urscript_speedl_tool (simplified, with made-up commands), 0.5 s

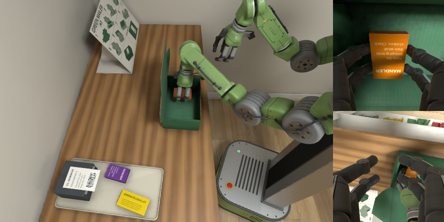R 235 665 737, -24 96 10, 10 13 -99, 32, tips 19 -24 146, 18 24 147, -18 24 146, -18 -24 146. L 75 820 644, -5 100 1, -8 0 -100, 50, tips 18 33 146, 18 -33 146, -18 -33 146, -18 33 146. Base. Camera 867, 0 83 55, 100 0 0

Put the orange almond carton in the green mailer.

right: speedl(in_tool([0.001, 0.000, -0.001, 0.00, 0.00, 0.00]), a=5)
right: rq_move(189)
right: set_thumb([0.000, 0.000, 0.000])
right: set_index([0.000, 0.000, 0.000])
right: set_middle([0.000, 0.000, 0.000])
right: set_ring([0.000, 0.000, 0.000])
left: speedl(in_tool([0.003, 0.001, 0.049, 0.00, 0.03, -0.01]), a=5)
left: rq_move(185)
left: set_thumb([0.000, 0.000, 0.000])
left: set_index([-0.002, -0.001, 0.000])
left: set_middle([-0.002, 0.000, 0.000])
left: set_ring([-0.002, 0.000, 0.000])
set_base([0.000, 0.000, 0.000])
